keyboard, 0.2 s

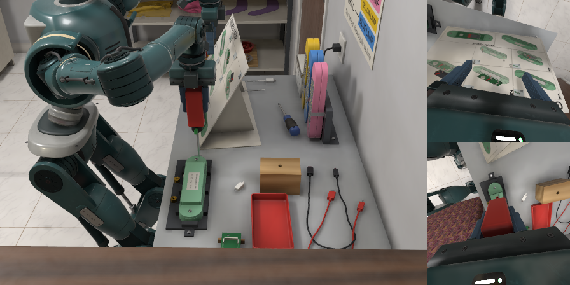R -69 636 1060, 1 100 0, 100 -1 -9, 42. L -28 611 1405, 0 100 0, 5 0 100, 110. Base. Camera 1638, -2 58 82, 100 3 0

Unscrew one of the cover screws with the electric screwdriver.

R> a8 f3 w3 x10
